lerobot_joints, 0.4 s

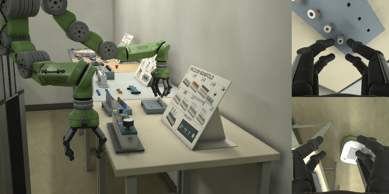R joints 43 -27 81 43 139 120 -99, 367 -461 935, 0 0 -100, -96 -27 0, 68, tips 18 -42 146, 18 42 146, -18 42 146, -18 -42 147. L joints 27 38 7 51 140 118 81, 579 444 921, 0 -1 -100, -84 55 0, 23, tips 19 19 147, 18 -19 146, -18 -19 146, -18 19 146. Torso joints 819. Base. Camera 634 -1548 1384, -7 97 -23, 100 7 0
{"right_j1.pos": 42.7, "right_j2.pos": -27.1, "right_j3.pos": 80.9, "right_j4.pos": 43.3, "right_j5.pos": 139.1, "right_j6.pos": 119.8, "right_j7.pos": -99.1, "right_grip.pos": 54, "right_thumb_x.pos": 18.4, "right_thumb_y.pos": -42.1, "right_thumb_z.pos": 146.4, "right_index_x.pos": 18.4, "right_index_y.pos": 41.6, "right_index_z.pos": 146.3, "right_middle_x.pos": -18.4, "right_middle_y.pos": 42.0, "right_middle_z.pos": 146.2, "right_ring_x.pos": -18.4, "right_ring_y.pos": -41.7, "right_ring_z.pos": 146.6, "left_j1.pos": 26.5, "left_j2.pos": 38.4, "left_j3.pos": 6.5, "left_j4.pos": 50.7, "left_j5.pos": 140.4, "left_j6.pos": 118.2, "left_j7.pos": 80.5, "left_grip.pos": 18, "left_thumb_x.pos": 18.7, "left_thumb_y.pos": 19.5, "left_thumb_z.pos": 147.1, "left_index_x.pos": 18.4, "left_index_y.pos": -19.4, "left_index_z.pos": 146.3, "left_middle_x.pos": -18.4, "left_middle_y.pos": -19.4, "left_middle_z.pos": 146.5, "left_ring_x.pos": -18.4, "left_ring_y.pos": 19.1, "left_ring_z.pos": 146.2, "t1.pos": 818.6, "forward.pos": 0.0, "left.pos": 0.0, "turn_left.pos": 0.0}

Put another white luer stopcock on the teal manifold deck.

{"right_j1.pos": 42.7, "right_j2.pos": -27.1, "right_j3.pos": 80.9, "right_j4.pos": 43.3, "right_j5.pos": 139.1, "right_j6.pos": 119.8, "right_j7.pos": -99.1, "right_grip.pos": 54, "right_thumb_x.pos": 18.4, "right_thumb_y.pos": -42.3, "right_thumb_z.pos": 146.4, "right_index_x.pos": 18.4, "right_index_y.pos": 42.4, "right_index_z.pos": 146.3, "right_middle_x.pos": -18.4, "right_middle_y.pos": 42.3, "right_middle_z.pos": 146.2, "right_ring_x.pos": -18.4, "right_ring_y.pos": -42.4, "right_ring_z.pos": 146.6, "left_j1.pos": 26.5, "left_j2.pos": 39.4, "left_j3.pos": 4.5, "left_j4.pos": 49.2, "left_j5.pos": 142.6, "left_j6.pos": 114.2, "left_j7.pos": 82.7, "left_grip.pos": 18, "left_thumb_x.pos": 18.6, "left_thumb_y.pos": 20.1, "left_thumb_z.pos": 147.4, "left_index_x.pos": 18.4, "left_index_y.pos": -19.5, "left_index_z.pos": 146.3, "left_middle_x.pos": -18.4, "left_middle_y.pos": -19.5, "left_middle_z.pos": 146.4, "left_ring_x.pos": -18.4, "left_ring_y.pos": 18.5, "left_ring_z.pos": 146.2, "t1.pos": 818.7, "forward.pos": -0.1, "left.pos": 0.0, "turn_left.pos": 0.0}
